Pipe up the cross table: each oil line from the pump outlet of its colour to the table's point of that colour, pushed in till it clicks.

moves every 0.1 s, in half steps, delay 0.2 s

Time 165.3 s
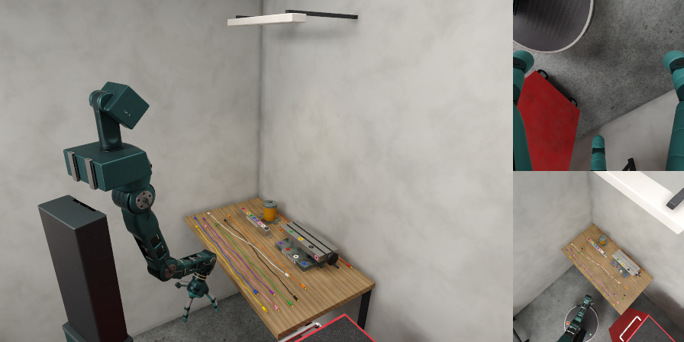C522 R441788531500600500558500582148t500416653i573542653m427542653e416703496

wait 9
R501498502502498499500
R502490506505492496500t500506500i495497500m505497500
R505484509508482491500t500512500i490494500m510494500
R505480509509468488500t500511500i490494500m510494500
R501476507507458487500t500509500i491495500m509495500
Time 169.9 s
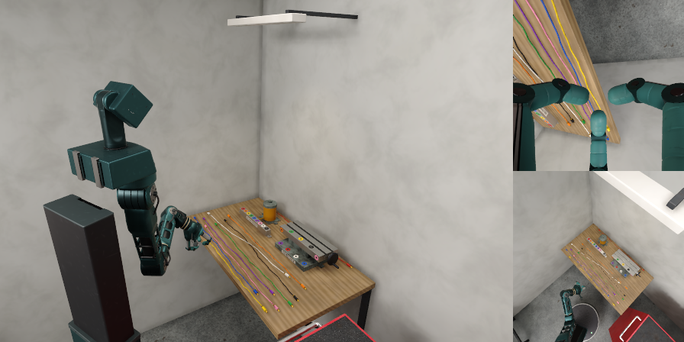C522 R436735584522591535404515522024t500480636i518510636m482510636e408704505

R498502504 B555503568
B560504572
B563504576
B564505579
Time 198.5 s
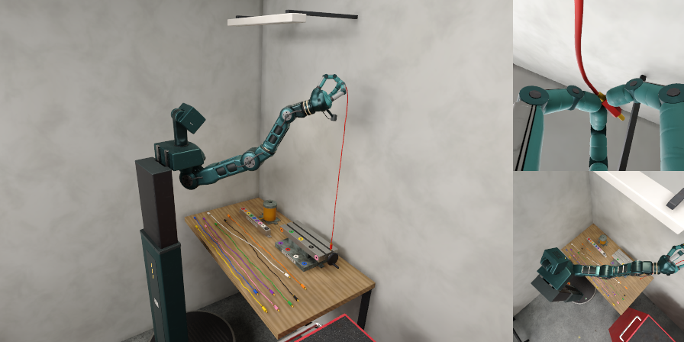C522 R585535569570436530449483584005t500494633i516509635m493504634e498623580

Rm517496486 B483500500
Rm517496486 B483500501
Rm517496486 B483500501
Rm517496486 B484500500
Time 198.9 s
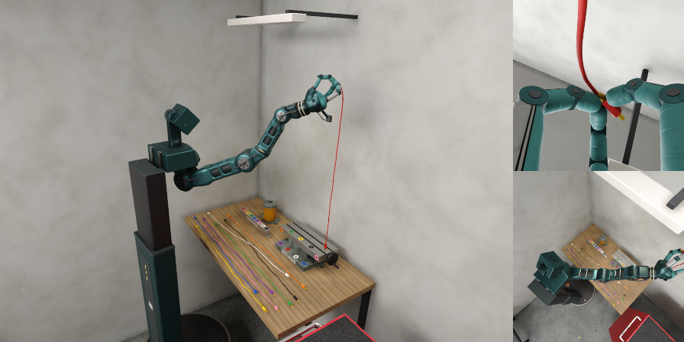C522 R579535565570435530449483584005t500494633i516509635m493504634e492623575

Rt500510489i475486479m518495484 B484500500
Rt500512487i473484475m521493481 B484500500
Rt500514485i471483472m523492478 B484500500
Rt500515485i470483470m524491476 B485500500
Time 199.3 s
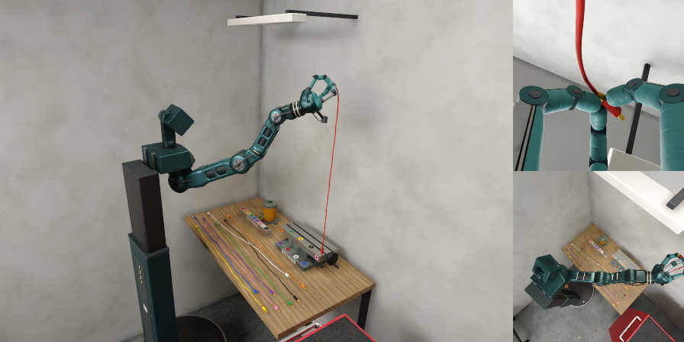C522 R573535560570435530449483584005t500494633i516509635m493504634e487623571

Ri470483471m524491476 B486500500
Rm524491476 B486500500
Rm524491476 B487500500
Rt500514485i471483472m523492477 B487500500
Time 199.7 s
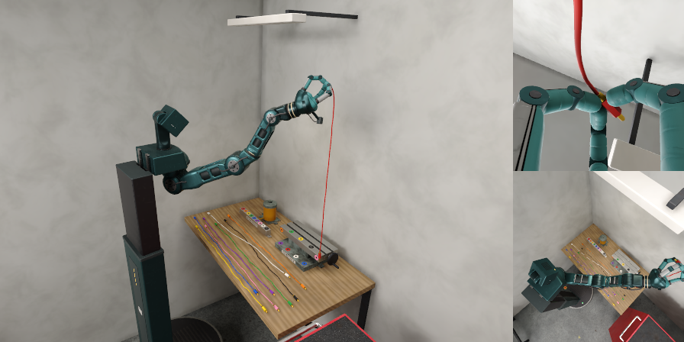C522 R568535556570435530449483584005t500494633i516509635m493504633e482623567

Rt500511488i474485478m520494482 B488500500
Rt500509491i477487482m517496486 B488500500
Rm517496486 B490500500
Ri476486481m517496486 B490500500
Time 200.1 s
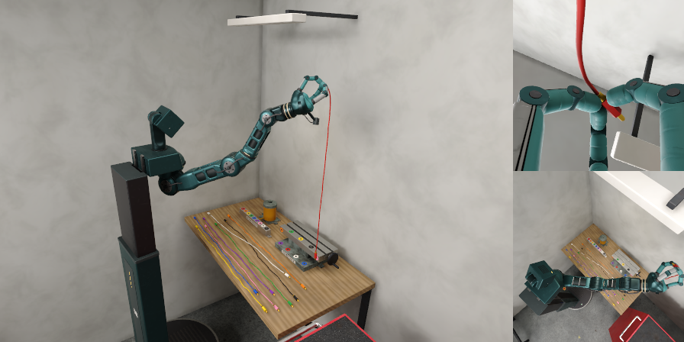C522 R564535553570435530449483584005t500494633i516509635m493504634e478623564

Rm517496486 B491500500
Rm517496486 B491500500
Rm517496486 B492500500
Rm517496486 B493500500
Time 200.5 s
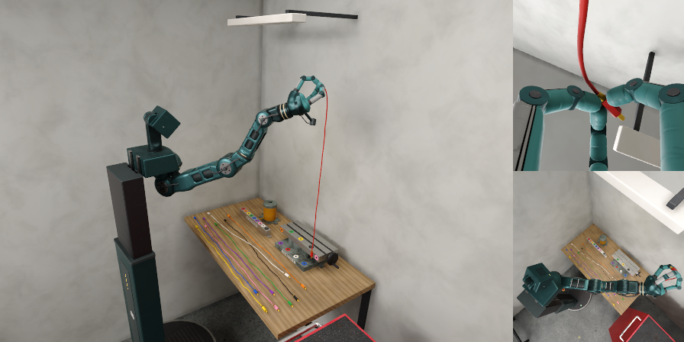C522 R561535550570435530449483584005t500494633i516509635m493504634e475623561

Rm517496486 B494500500
Rm517496486 B494500500
Rm517496486 B495500500
Rm517497486 B496500500
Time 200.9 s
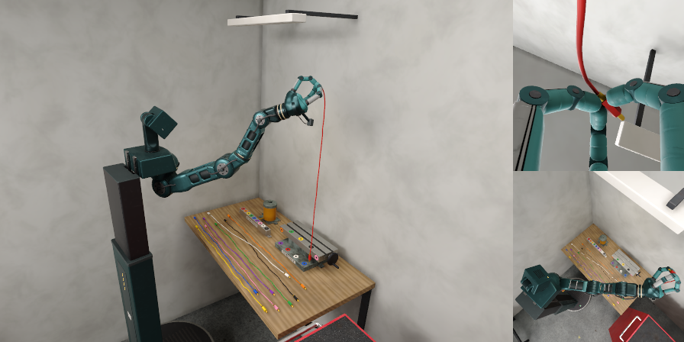C522 R559535548570435530449483584005t500494633i516509635m493504634e473623559

Rm517497486 B497500500
Rt500509490m517497486
Ri476486480m517497486
Rm517497486
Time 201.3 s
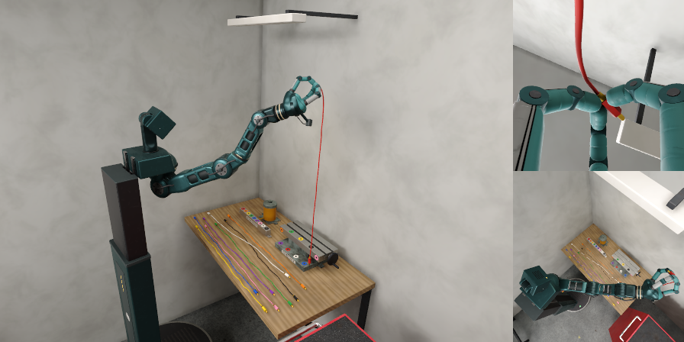C522 R557535547570435530449483584005t500494633i516509635m493504634e472623559

Rm517497486
Rm517497486
Rm517497486
Rm517497487
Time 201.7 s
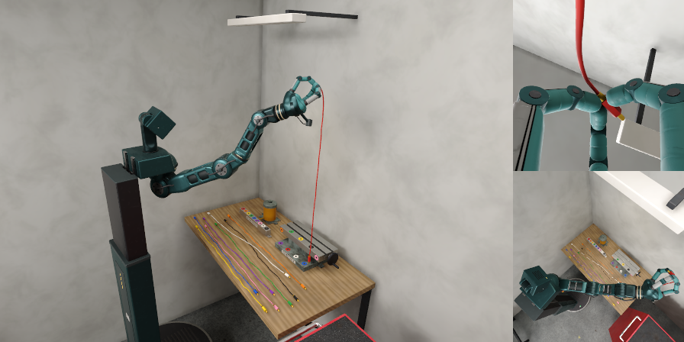C522 R558535548570436530449483584005t500494633i516509635m493504634e472623559

Rm517497487
Ri476485480m517497487
Ri476485480m517497487
Ri476485480m517497487
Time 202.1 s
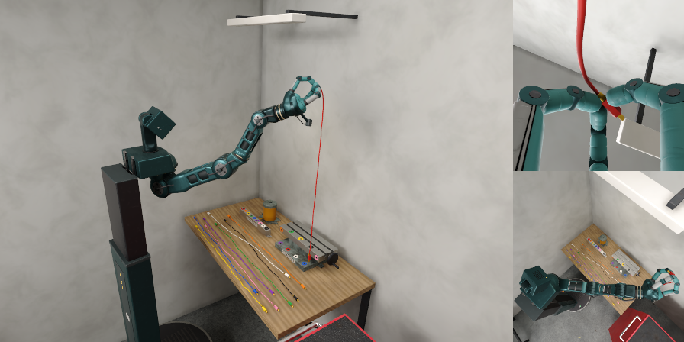C522 R557535547570435530449483584005t500494633i516509635m493504634e472623559

Ri476485480m517497487
Ri476485480m517497487
R498500501i476485480m517497487
R492500503499500496500i476485480m517497487
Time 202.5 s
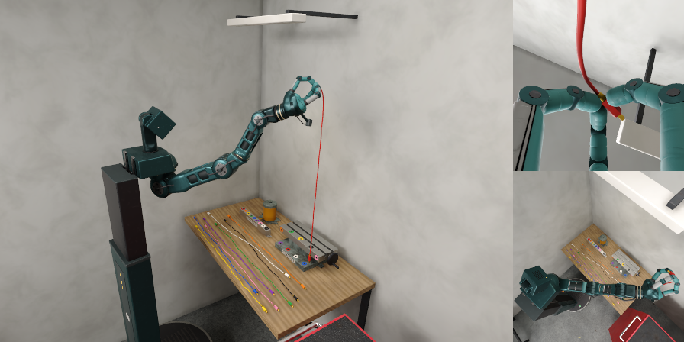C522 R558535547570435530449483584005t500494633i516509635m493504634e472623559

R489502506498500494500i476485480m517497487
R489502506498500494500i476485480m517497487
R491506505498500494500i476485480m517497487
R488508504497500492500i476485480m517497487
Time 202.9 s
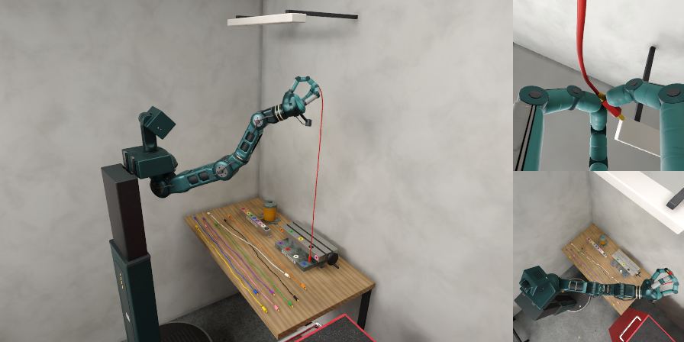C522 R556535548569434530449485584005t500494633i516509635m493504634e473627558

R488514504497500492500i476485480m517497487
R488518504498500494500i476485480m517497487
R491524505498500494500i476485480m517497488
R489532506497498492500i476485480m517497488
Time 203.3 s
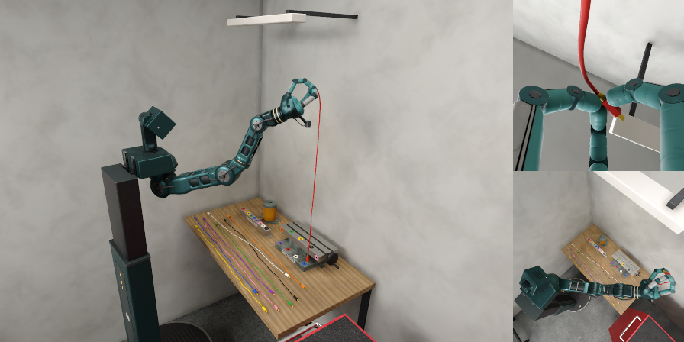C522 R554538549566431531448489585005t500494633i516509635m493504634e475633557

R489542506497498492500i476485480m517497488
R490550503498500494500i476485480m517497488
R491558505498500494500i476485480m517497488
R489570506498500494500i476485480m517497488
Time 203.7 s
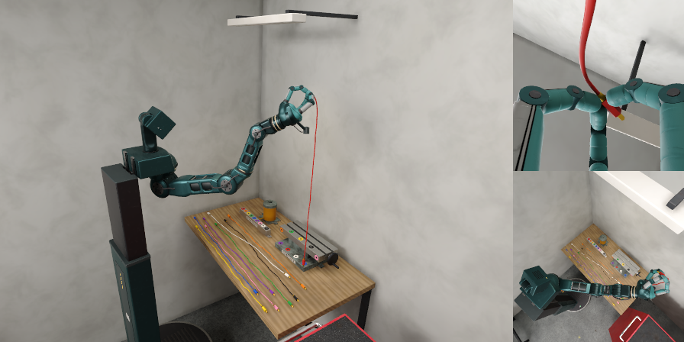C522 R551545550562429533447493585005t500494633i516509635m493504634e478646556

R489584506i476485480m517497488
R491596505t500510488i475484478m518497486
R489596509t500512486i473483474m520495483
R485584517497498500500t500514484i471482471m522493480
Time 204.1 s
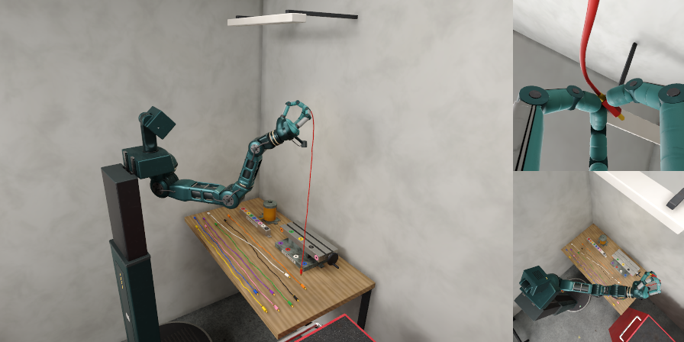C522 R549562551560427533448495585005t500494633i516509635m493504634e478665557

R479578532494494502500t500515483i470482470m523493478
R470584549489488509500t500515485i471482471m524492477
R460590562484484512500i471482471m524493477
R453588570480480513500i471481470m524493477
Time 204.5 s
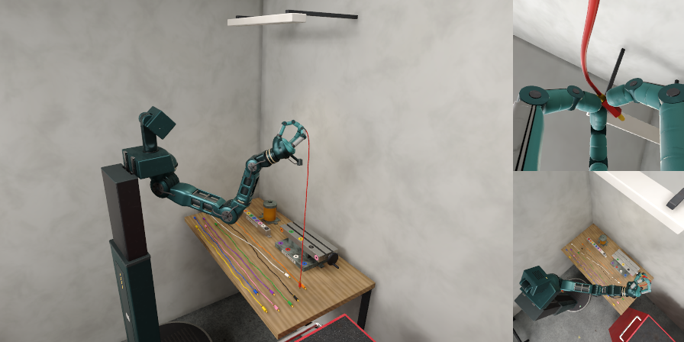C522 R545580556561429537445496584005t500494633i516509635m493504633e475683559

R451586574475478514500i471482471m524493477
R447582575474476515500i471482471m524493477
R445580576474476515500i471482471m524493477
R445578579474476515500i471482471m524493477
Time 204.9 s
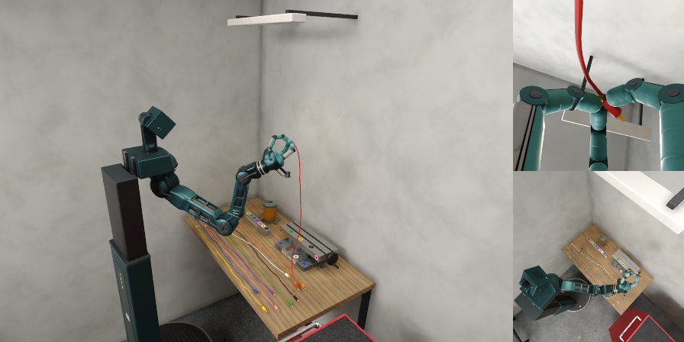C522 R535600571561442554434502575005t500494633i516509635m493504634e469698560

R448578579475476517500t500514484i471482471m524493477
R448578579474474518500i471482471m524493477
R449580578474474518500i471482471m524493477
R449580578474476518500i471482472m524493478
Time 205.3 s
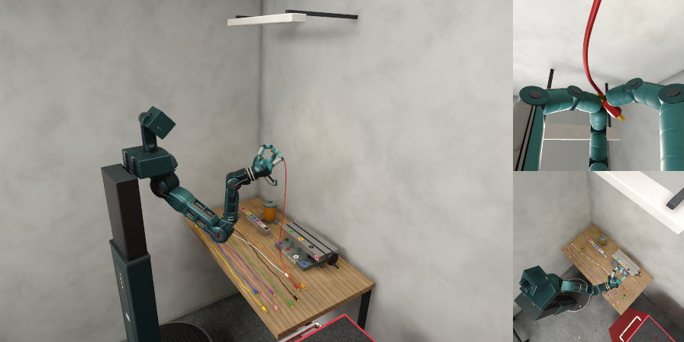C522 R524617588556460573422505563005t500494633i516509635m493504633e464706562

R452582578474476518500i471482472m524493478
R452582578474474518500i471482472m524493478
R454582577474474518500i471482472m524493478
R452584575472476519500i471481472m524493478
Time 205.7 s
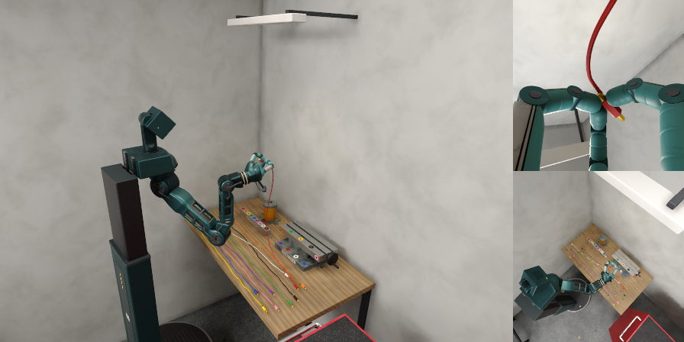C522 R513635605546482587412505547005t500494633i516509635m493504633e461712567

R452584575471478518500i471481472m524493478
R455584576472478517500i471481472m524493478
R455584576475478517500i471481472m524493478
R455584579475480517500i471481472m524493478
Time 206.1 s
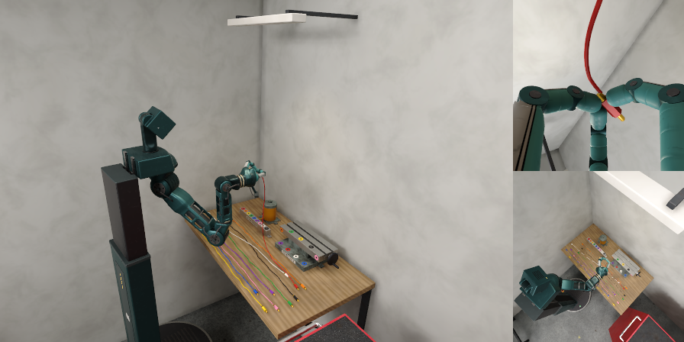C522 R502654622531505595405501531005t500494633i516509635m493504633e459717575

R455584579472482517500i471481472m524493478
R456584577473484514500i471481472m524493478
R456584577474486513500i471481472m524493478
R455588576473488514500t500512486i474483476m521495482
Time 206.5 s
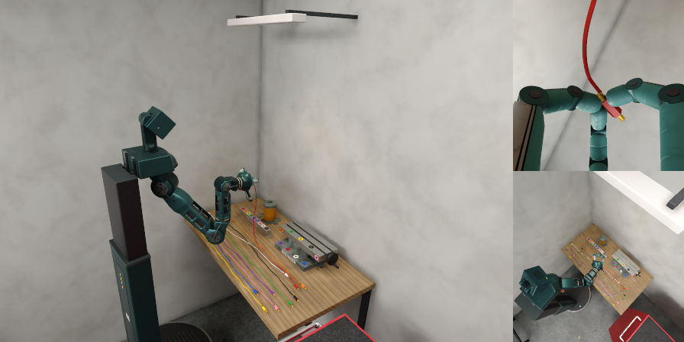C522 R492673638516526595402493518005t500494633i516509635m493504633e454722588

R454586574471490512500t500509489i477484481m518498487
R454588574471492512500t500511488i475483478m519497485
R453588573471496512500t500513486i472482473m522495482
R451590571470498511500t500511489i475483477m520497485
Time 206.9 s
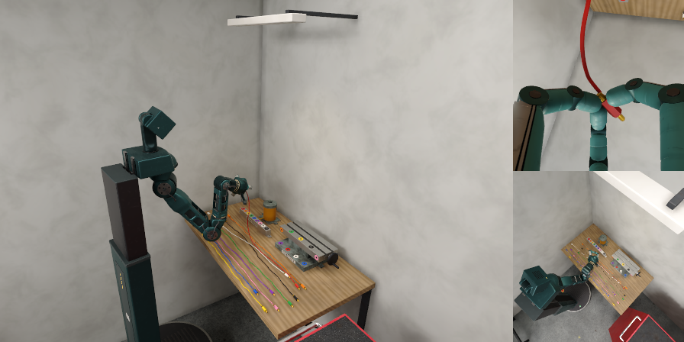C522 R482692654504546589401487511005t500494633i516509635m493504634e444728602

R450590569467498510500t500513486i472482473m522495481
R449590568466500511500t500510489i475483478m519497485
R449590568465504510500t500511489i475483478m520497485
R450592569462506507500t500510489i476483478m519498486
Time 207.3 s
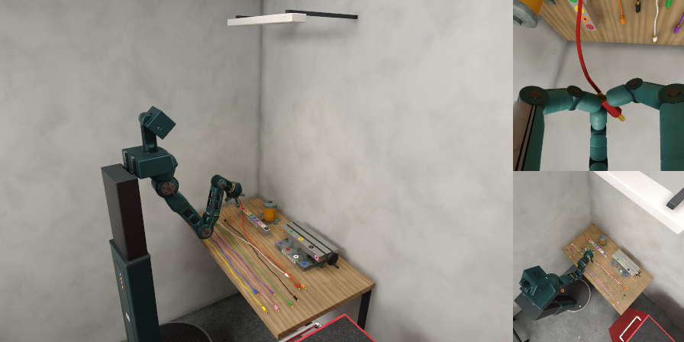C522 R471712669498565576403482513005t500494633i516509635m493504634e431732612

R451592571459508506500i476483478m519498486
R453590573458512502500t500512487i474482475m521496483
R455590573457512500500t500514485i471481471m523494479
R458590573457512500500t500515484i471481469m524494478
